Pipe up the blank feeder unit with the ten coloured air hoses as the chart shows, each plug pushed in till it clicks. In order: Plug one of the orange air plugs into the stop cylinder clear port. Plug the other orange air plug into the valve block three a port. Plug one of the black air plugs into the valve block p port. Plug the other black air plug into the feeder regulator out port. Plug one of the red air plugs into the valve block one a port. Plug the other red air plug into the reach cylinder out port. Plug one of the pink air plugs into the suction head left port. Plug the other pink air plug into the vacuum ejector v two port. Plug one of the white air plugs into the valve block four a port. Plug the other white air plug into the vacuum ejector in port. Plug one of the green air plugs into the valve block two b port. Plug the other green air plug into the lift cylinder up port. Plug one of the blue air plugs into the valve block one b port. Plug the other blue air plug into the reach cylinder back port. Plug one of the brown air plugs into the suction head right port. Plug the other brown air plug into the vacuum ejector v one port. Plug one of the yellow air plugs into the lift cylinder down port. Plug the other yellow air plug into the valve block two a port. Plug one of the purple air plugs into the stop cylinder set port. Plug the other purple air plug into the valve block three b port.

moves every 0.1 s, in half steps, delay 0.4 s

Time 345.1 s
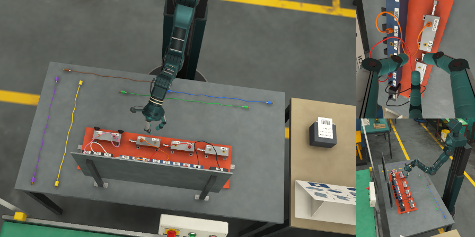C568 R486935417491595469550531581030t500477653i521512653m480512653e514926503

R486524566496532516500
R486524566496534516500
R486524563497534517500
R486522563496532519500
R487522561495532518500
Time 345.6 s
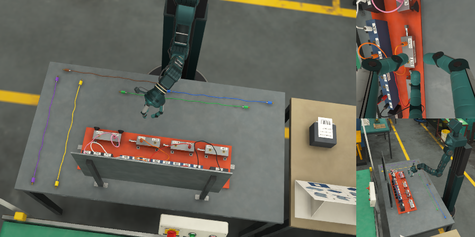C568 R481941435470590469564543564030t500477653i521512653m480512653e519931519

R486524563495534518500
R484524562496534516500
R483526564496532516500
R483530564495532518500
R481538563495534518500
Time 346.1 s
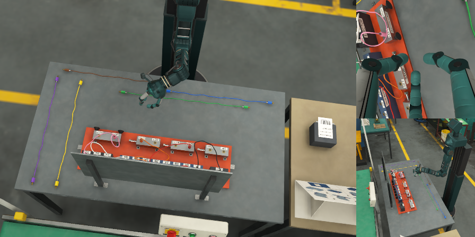C568 R476947454447582479573557538030t500477653i521512653m480512653e523933536

R480544557496534516500
R476560544496532516500
R471574527496532516500
R467580514497530514500
R468574505496524511500
